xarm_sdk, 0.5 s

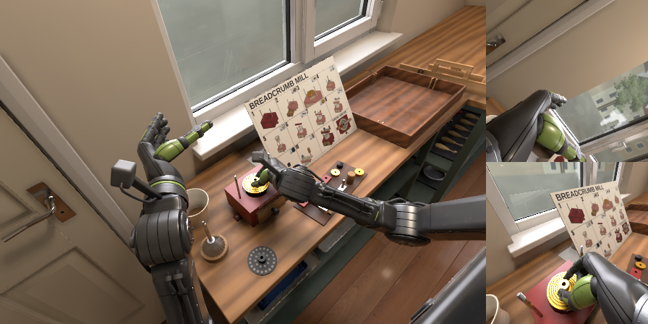R 565 -13 109, 54 40 -74, 59 -81 0, 8, tips 15 31 124, 16 63 125, 7 45 63, -11 43 56, -22 42 51. L 529 148 416, 50 -86 14, -87 -49 10, 96, tips 15 12 123, 21 -106 124, 4 -106 125, -13 -107 122, -28 -104 102. Base. Camera 109 237 682, 66 -31 -69, -54 -83 -13
right.set_servo_cartesian([564.8, -13.3, 108.7, -179.7, -42.4, 35.9])
right.set_gripper_position(68)
right.move_thumb(15.5, 31.4, 124.0)
right.move_index(15.6, 62.8, 125.1)
right.move_middle(6.7, 45.4, 62.7)
right.move_ring(-10.5, 43.1, 55.8)
right.move_little(-22.1, 41.7, 51.0)
left.set_servo_cartesian([529.2, 147.9, 415.6, 34.9, -80.2, 84.7])
left.set_gripper_position(850)
left.move_thumb(15.0, 12.0, 123.1)
left.move_index(21.1, -105.6, 124.2)
left.move_middle(4.0, -106.2, 125.3)
left.move_ring(-12.6, -106.9, 121.5)
left.move_little(-28.1, -104.4, 102.2)
base.move(0.0, 0.0, 0.0)

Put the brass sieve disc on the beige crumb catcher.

right.set_servo_cartesian([563.2, -13.3, 103.2, -179.7, -42.5, 36.1])
right.set_gripper_position(0)
right.move_thumb(16.5, 44.6, 120.0)
right.move_index(17.6, 49.8, 121.1)
right.move_ring(-10.3, 43.2, 56.2)
right.move_little(-21.6, 41.6, 50.9)
left.set_servo_cartesian([528.6, 147.9, 415.8, 34.4, -80.2, 85.2])
